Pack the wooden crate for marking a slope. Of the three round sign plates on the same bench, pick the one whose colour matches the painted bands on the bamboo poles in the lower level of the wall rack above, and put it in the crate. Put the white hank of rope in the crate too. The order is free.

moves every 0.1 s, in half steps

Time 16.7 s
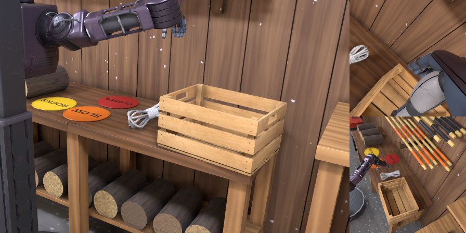C519 R500547612500600500548500588081t513490603i518589604m503590605r489590602l476588586e493519526

R498500500i500503499m500503500r500503499
Ri501507497m500514496r498513495l497505497
Ri502506498r498513494l496504498
Ri502505497m500514495r497513494
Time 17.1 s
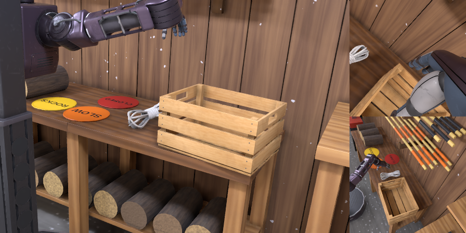C519 R500547612500600500548500588081t513490603i519594602m503602602r488602597l473591584e493519526

Ri502505497m500513494r498512492l497503497
Ri501506497m500513493r498512492l498503497
Ri501510494m501512492r499511491l498504496
Ri501508495m501509494r499510491l498507494
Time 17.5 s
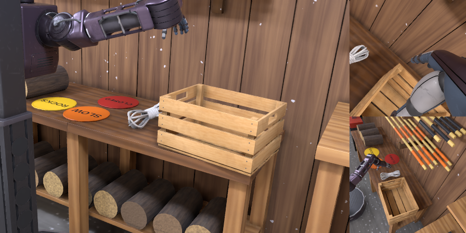C519 R500547612500600500548500588081t513489603i521603598m504617594r486616588l471595580e493519526

Rm500506496r499507493l498508493
Ri501505496m500504497l498507493
Rm500504498r500502498l498504495
Rm500503498l499503496
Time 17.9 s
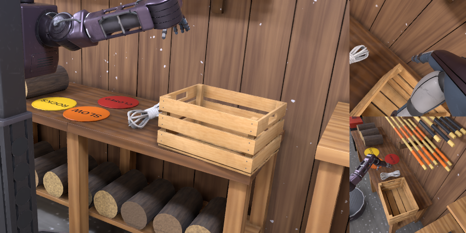C519 R500547612500600500548500588081t513489603i521605596m504624590r485621582l469602574e493519526

Ri500505496m500503498
Ri500505496m500504497l499503496
Rl499503496
Ri500505496m500503497
R496498502
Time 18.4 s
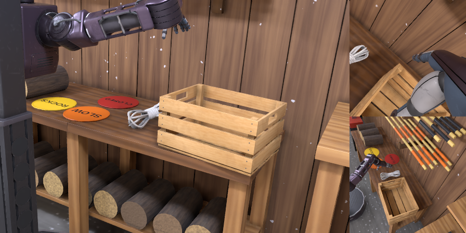C519 R500547612500600500548500588081t513489603i521607595m504628587r485622582l468605570e493519526

R494498502i501505496l499500499
Ri501505496
Ri501505496
Ri500505496l500502498
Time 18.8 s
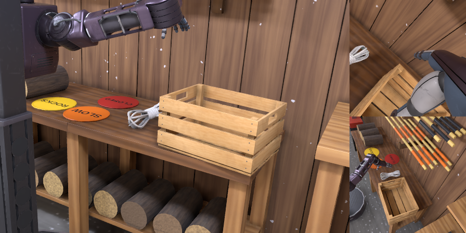C519 R499547613500600500548500588081t513489603i522612591m504629585r485622582l467604572e493519526

Ri500504496
R494504504498498500500i500504495
R481520515494492498500l500499501e505502514
R463540528490482496500i501504495
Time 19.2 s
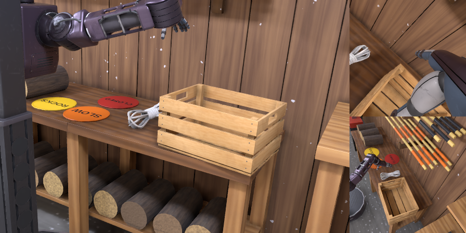C519 R498548613500600499546501589081t513489603i522615588m504629585r485622582l467605569e493519528

R446564542484472495500l500498502
R434578551482466495500i501504495
R428586555480462497500i500504495e507490578
R426586555482460497500e506496586
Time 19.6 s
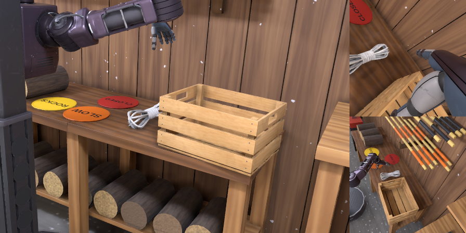C519 R487562622505599488527511596081t513489603i522617586m504629585r485622582l468603571e494516539

R426586555482460497500i500504495
R426586555484460497500
R426586555486460499500i501504495
R426586555486460501500i501504495
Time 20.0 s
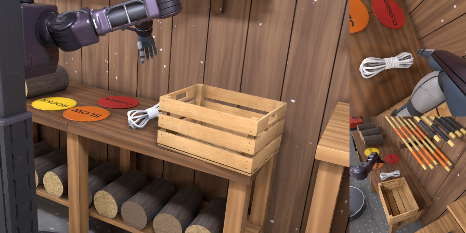C519 R473579632512597478501522598081t513489603i522618584m504629585r485622582l468603571e493516558

R426586553488460501500
R426586553488458501500i500504495e474524603
R426586553490458500500
R426586553490458500500
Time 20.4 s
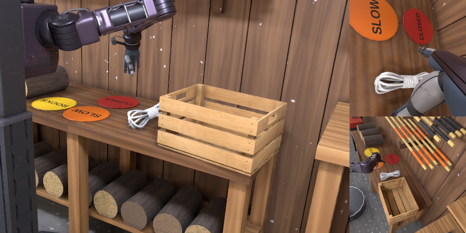C519 R460596642518595474475530592081t513489603i522621581m504629585r485622582l468603571e488521579

R426586553492458502500
R428584553492458502500i500500499
R428584551494458504500
R428584551494458504500e443572577
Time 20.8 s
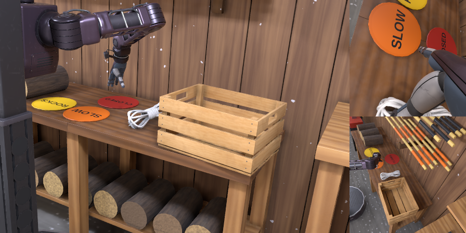C519 R448610651524593473453535581081t513489603i522621581m504629585r485622582l468603571e480533597

R426586551496458504500i501502497e439576569
R428584551496458504500e433582561
R432584549498462506500e430588551
R440580545500468506500
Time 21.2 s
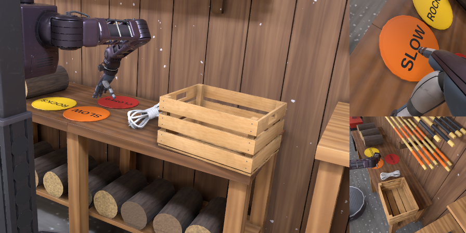C519 R433629663528593478429536561081t513489603i523621581m504629585r485622582l468603571e467548609

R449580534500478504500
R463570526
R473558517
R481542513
